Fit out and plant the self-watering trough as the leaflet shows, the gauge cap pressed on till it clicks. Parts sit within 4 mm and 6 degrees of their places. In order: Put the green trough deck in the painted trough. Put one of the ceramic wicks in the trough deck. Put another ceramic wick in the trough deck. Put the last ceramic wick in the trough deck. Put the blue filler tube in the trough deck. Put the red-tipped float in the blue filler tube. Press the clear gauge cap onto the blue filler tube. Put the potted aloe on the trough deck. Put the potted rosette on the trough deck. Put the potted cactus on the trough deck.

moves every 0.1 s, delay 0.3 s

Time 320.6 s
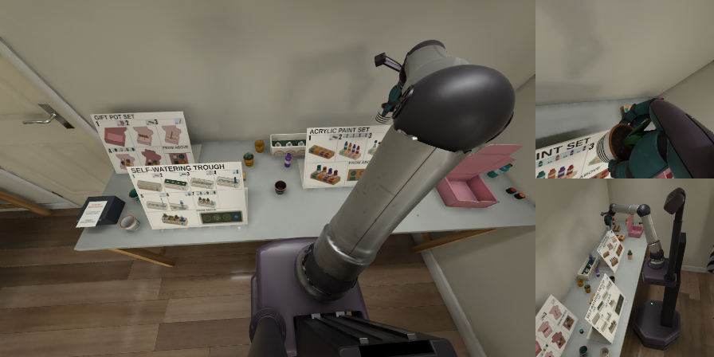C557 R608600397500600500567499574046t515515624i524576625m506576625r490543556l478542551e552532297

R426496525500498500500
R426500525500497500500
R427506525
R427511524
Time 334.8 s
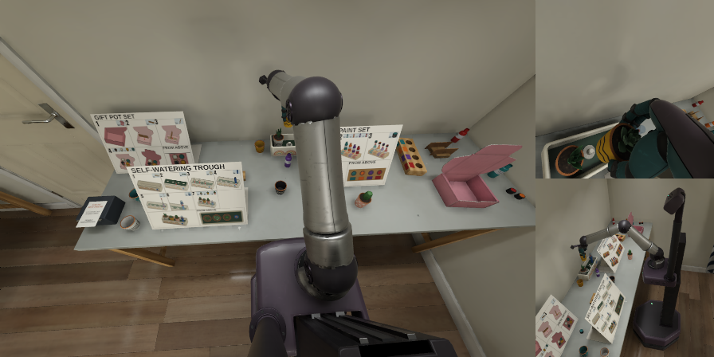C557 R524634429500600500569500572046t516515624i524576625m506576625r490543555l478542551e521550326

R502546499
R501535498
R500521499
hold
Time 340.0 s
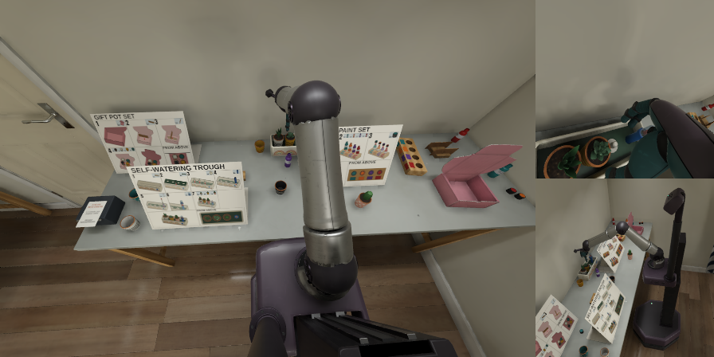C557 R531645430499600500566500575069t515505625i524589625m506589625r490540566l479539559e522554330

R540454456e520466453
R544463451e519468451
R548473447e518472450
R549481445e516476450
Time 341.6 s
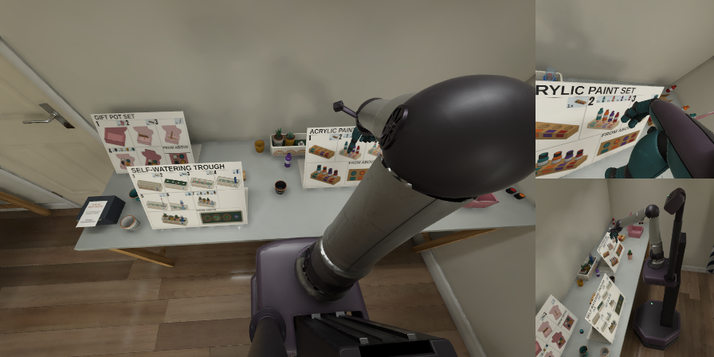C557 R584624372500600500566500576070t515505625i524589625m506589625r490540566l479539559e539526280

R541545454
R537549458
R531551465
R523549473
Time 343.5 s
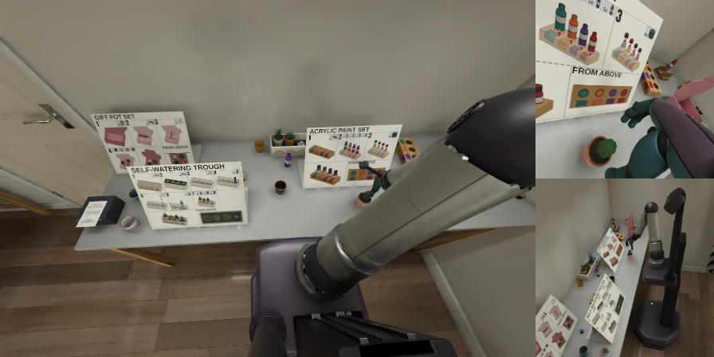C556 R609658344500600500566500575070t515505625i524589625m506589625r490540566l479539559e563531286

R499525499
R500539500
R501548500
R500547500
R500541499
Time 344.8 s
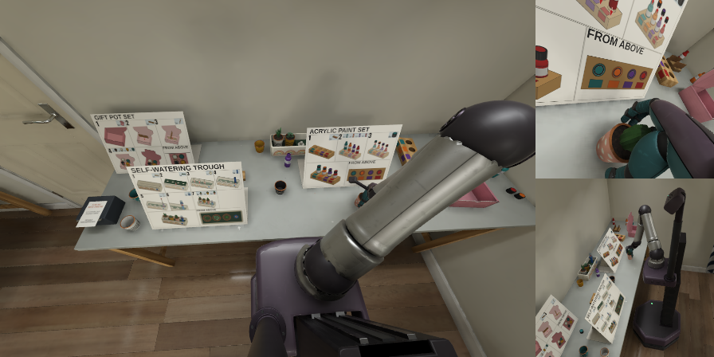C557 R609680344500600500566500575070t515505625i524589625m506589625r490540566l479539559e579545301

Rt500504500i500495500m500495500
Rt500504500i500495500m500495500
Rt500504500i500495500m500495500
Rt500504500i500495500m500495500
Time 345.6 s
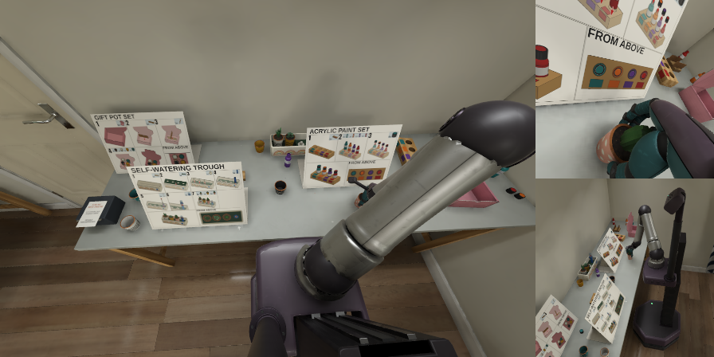C557 R608681344500600500566500575050t515513625i524577625m506578626r490540566l479539559e579545301

Rt501523496i499490498m500490497
R500498499i499490498m500490497r500500497l501500497
R500493499t502522496i499488498m500488497r500500497l500500498
R500487499r500500497l500500498
R500480500t502522496r500500497l500500498
R500477500
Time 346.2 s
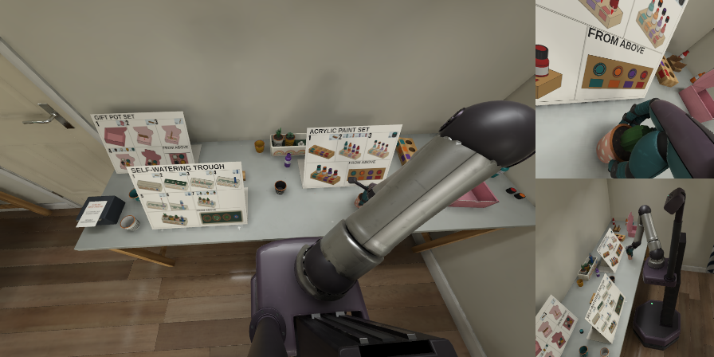C557 R608681344500600500566500575046t515515624i524576625m506577625r490540562l479539556e579545301

R499480500r500501497l500501498
R499487499
hold
Rr499501499l500501498
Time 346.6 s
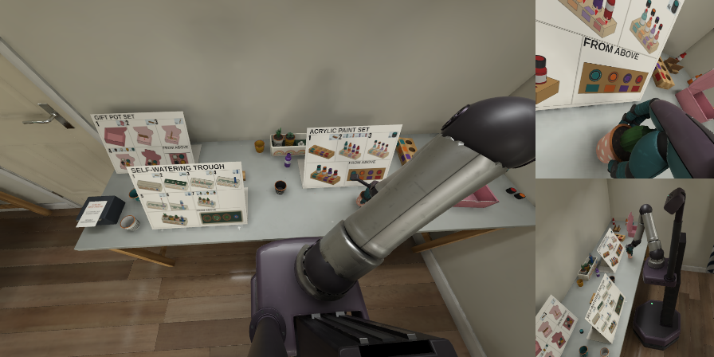C557 R609676344500600500566500575046t515515624i524576625m506576625r490540559l479539554e576541298

hold
hold
R498484501r500501499l500501500
R497467503
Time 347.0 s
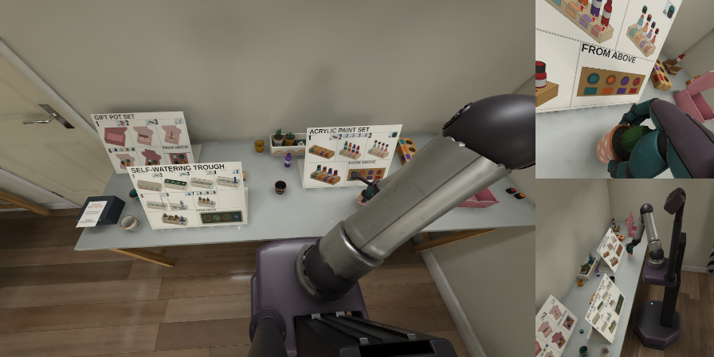C557 R609673344500600500566500575046t515515624i524576625m506576625r490541557l478541552e574539296

R493448508
R489437513500501500500
R485433519500502500500
R481433525500502500500
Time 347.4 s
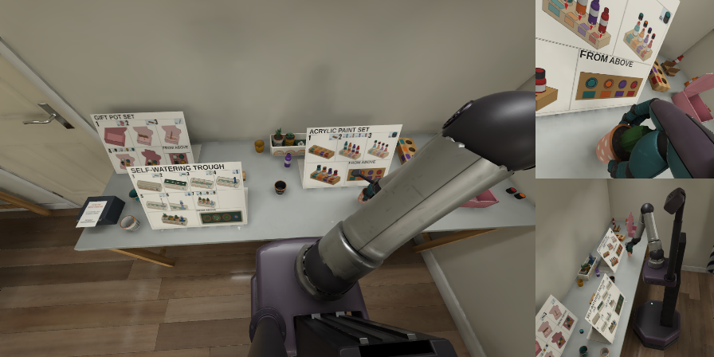C557 R608670345500600500566500575046t515515624i524576625m506576625r490542556l478542551e571537295

R477435530500502500500e439485484
R475436535500502500500e449489483
R473439538500503500500
R471442541500503500500
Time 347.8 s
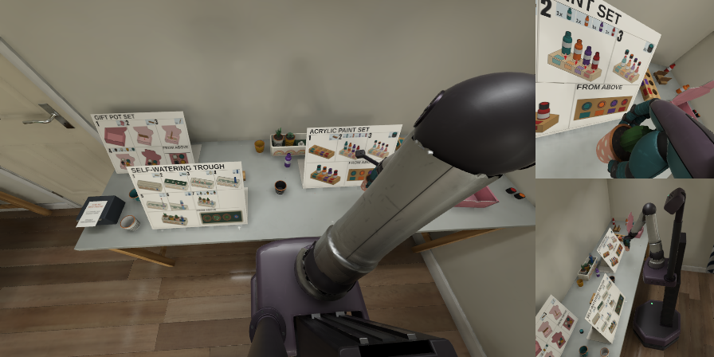C556 R604648351500600500567500574046t515515624i524576625m506576625r490542556l478542551e553529288

R468445544500503500500
R467448546
R465452549500502500500
R464456551500502500500
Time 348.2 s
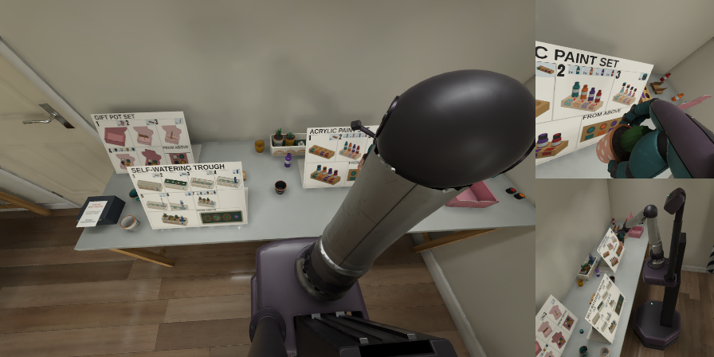C557 R597632361500600500569500572046t515515624i524576625m506576625r490542556l478542551e539526283

R462460553500503500500
R460464555
R459470557500503500500
R458476558
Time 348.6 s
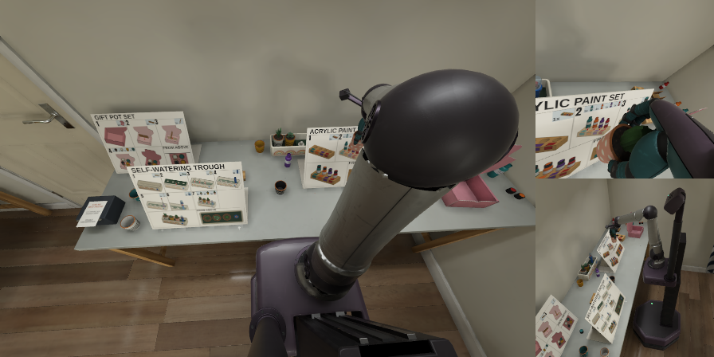C557 R585615378500600499571500570046t515515624i524576625m506576625r490542556l478542551e535526283

R457484560501503500500
R456492560
R456503560501503500500
R458514558500503500500
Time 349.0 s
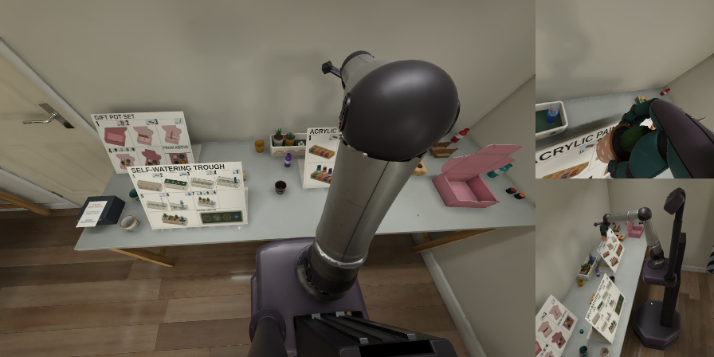C557 R572606396500600499573500568046t515515624i524576625m506576625r490542556l478542551e532528292

R461528554500503500500
R466541549500503500500
R471553540
R477561533501502500500
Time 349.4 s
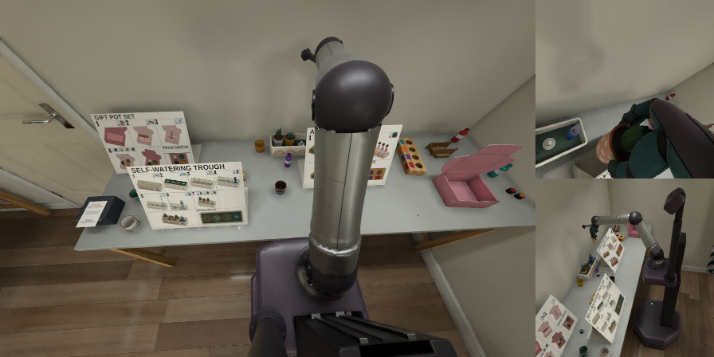C557 R559607415500600499575500566046t515515624i524576625m506576625r490542556l478542551e527535307

R483567524501502501500
R487571518
R491573512
R495574507
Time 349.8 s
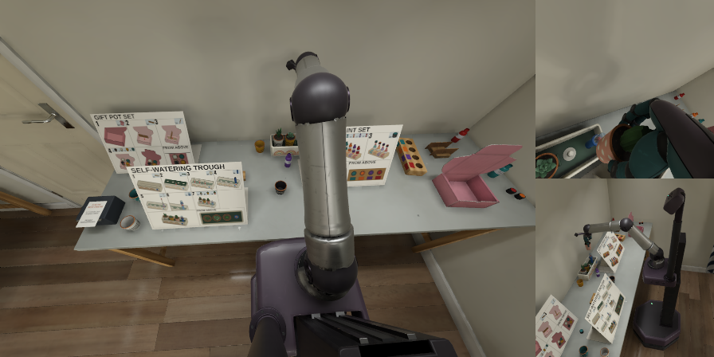C557 R550623428501600499577500564046t515515624i524576625m506576625r490542556l478542551e522546322

R498570503
R500562500e494529521
R501550499e495525516
R501538498e497519512
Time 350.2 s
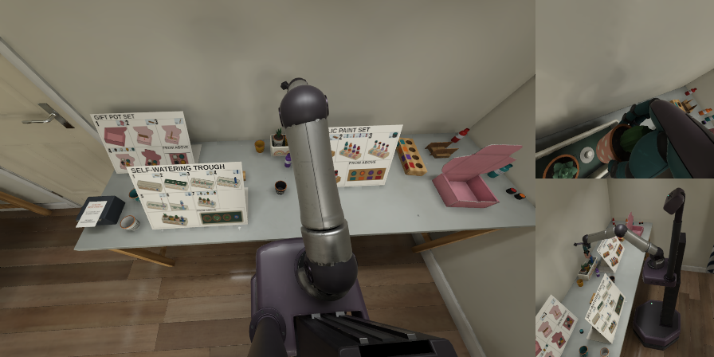C557 R547646432500600499578501563046t515515624i524576625m506576625r490542556l478542551e518557331

R501523498e498513508
Re499507505
hold
R501500499
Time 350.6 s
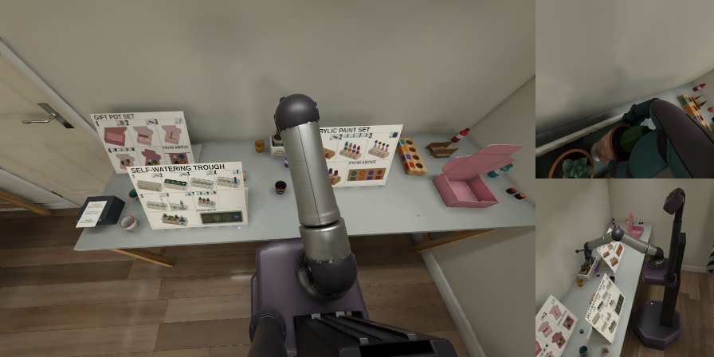C557 R547662433500600499578501563046t515515624i524576625m506576625r490542556l478542551e516564337

hold
hold
hold
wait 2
R501498499
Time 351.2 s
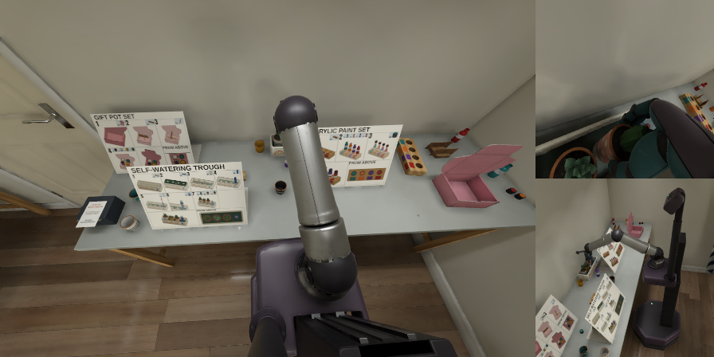C557 R547664433500600499578501563046t515515624i524576625m506576625r490542556l478542551e515566338

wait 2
R502499499
R502501499
R503503499500501500500
R502505499
R502506499
R501507499
R500507499
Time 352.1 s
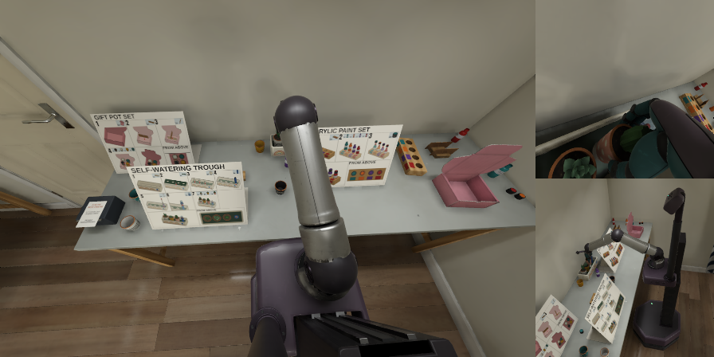C557 R547665433500600499578501563046t515515624i524576625m506576625r490542556l478542551e516566338

R500507499
R500507499
R501507499
R501507499
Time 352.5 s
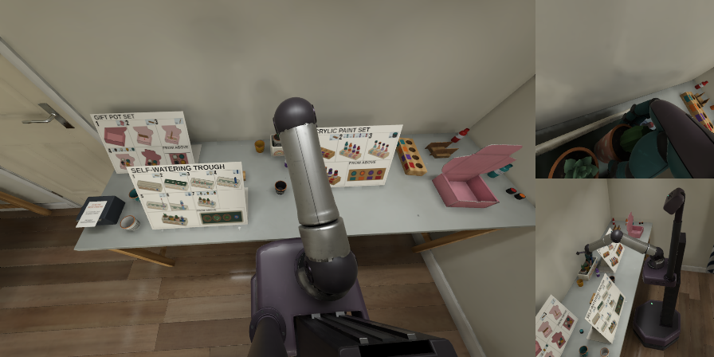C557 R547667433500600499578501562046t515515624i524576625m506576625r490542556l478542551e515568339

R501507499
R501506498
R500505498
hold
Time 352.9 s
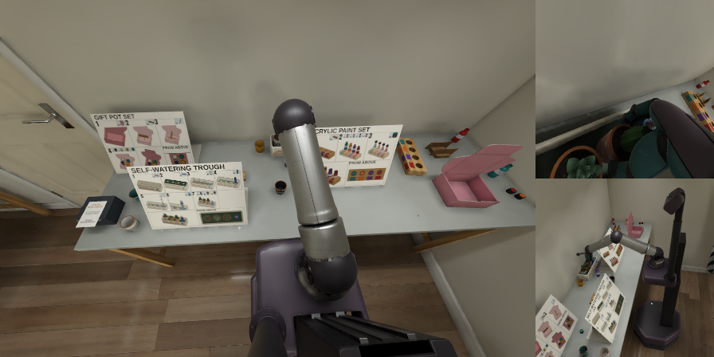C557 R547670433500600499578501562046t515515624i524576625m506576625r490542556l478542551e515569340

R500501499
hold
hold
Rt501512499i499494499m500494499
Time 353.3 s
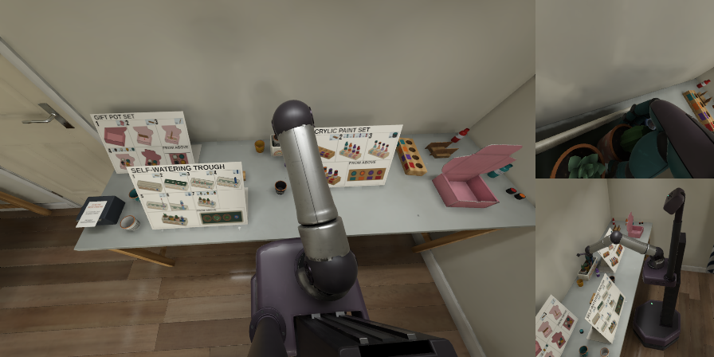C557 R547672432500600499578500562046t515515624i524576625m506576625r490542556l478542551e514570340

Rt501500500i500500501m500499500
Rt500498500i500502500m500502500
Rt500496500i500504500m500504500
Rt500492500i500510500m500509500r500499502l500499501
Rt500494500i500509500m500508500r500497503l501498505
Rt500497500i500505500r500499506l500499503
Rm500501500r500499504l501498503
Rt500501500l501498503
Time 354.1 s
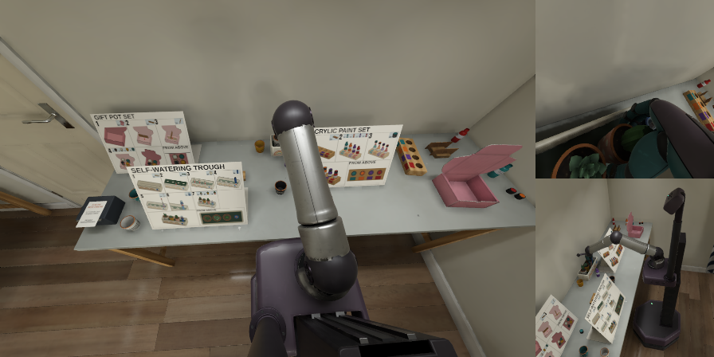C557 R547672432500600499578501562061t515508625i524584626m506584625r490542557l478541552e514570340

Rr500500502
Rr500500502
Rr500500502l500500502
Rr500500502
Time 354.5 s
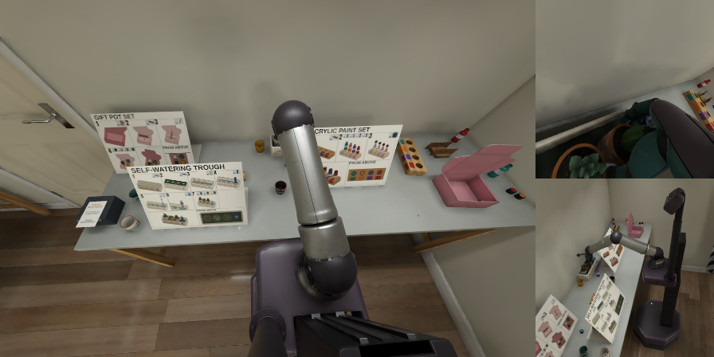C557 R547672432500600499578501562065t515507625i524587626m506586625r490540563l479538557e514570340

Rr500500502
Rl500501501
R501492499
R501479499
R501462499
R501446499
R498437497t500488500i500512500m500513500
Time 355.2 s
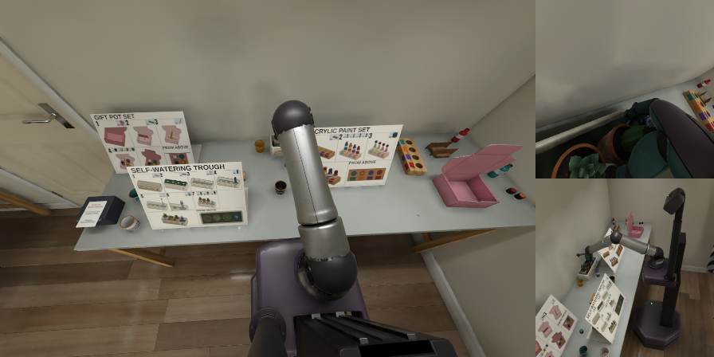C557 R547672432500600499578501562064t515507625i524587626m506586625r490540566l478539559e514570340

R494434493t500487500i500513500
R489437490
R486444487
R487453488
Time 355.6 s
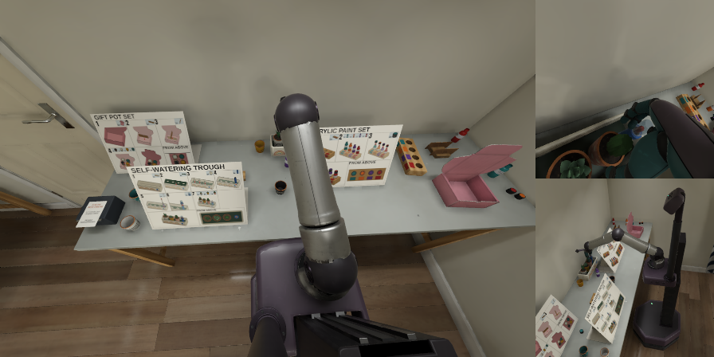C557 R547658432500600500578500562071t515504625i524590626m506590626r490540566l478539560e516563336

R489463489
R493475492
R496486495
hold
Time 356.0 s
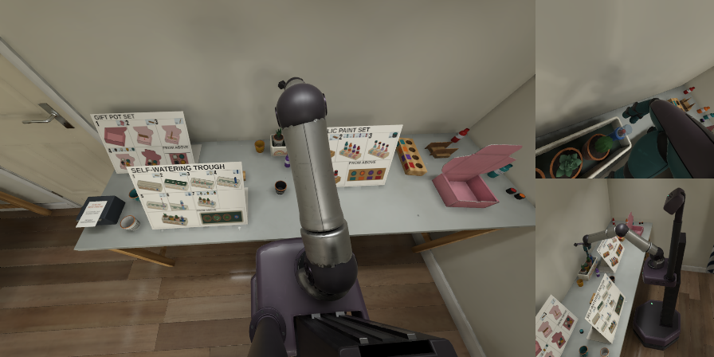C557 R543640429500600500578500562090t515494624i524600626m506599625r490540566l478539560e516553328

hold
R501498499
hold
hold
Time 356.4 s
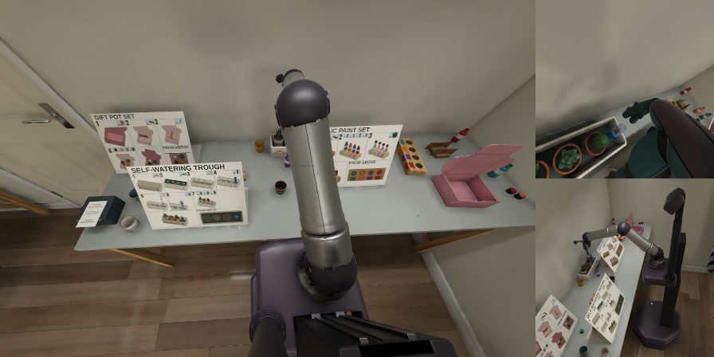C557 R541634428500600499578500562090t515494624i524600626m506599625r490540566l478539560e515551325

hold
hold
hold
hold
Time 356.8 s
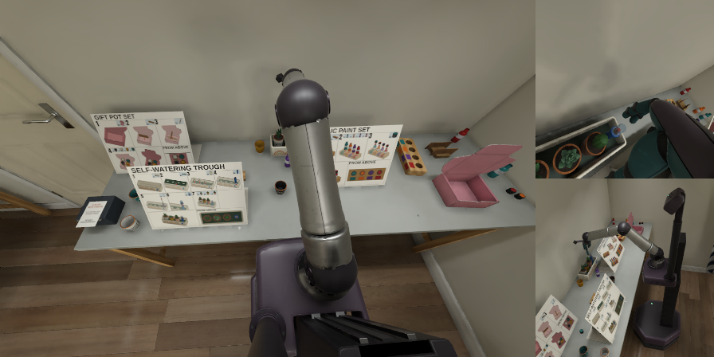C557 R541633428500600499578501562090t515494624i524600626m506599625r490540566l478539560e515550325

hold
hold
hold
hold
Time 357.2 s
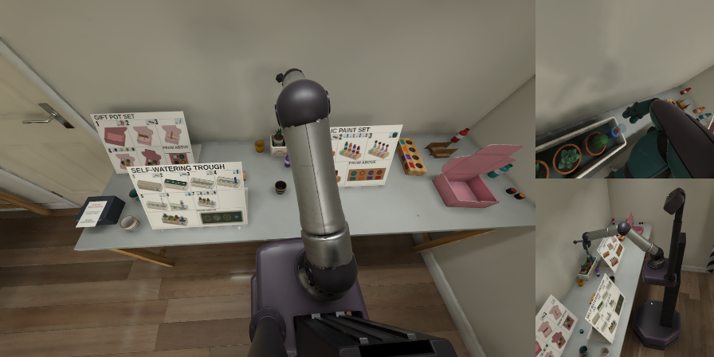C557 R541633428500600499578501562090t515494624i524600626m506599625r490540566l478539560e515550325

hold
hold
hold
hold
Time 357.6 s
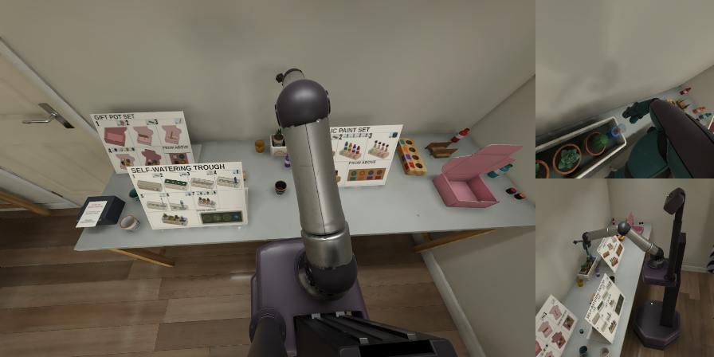C557 R541633428500600499578501562090t515494624i524600626m506599625r490540566l478539560e515550325

done
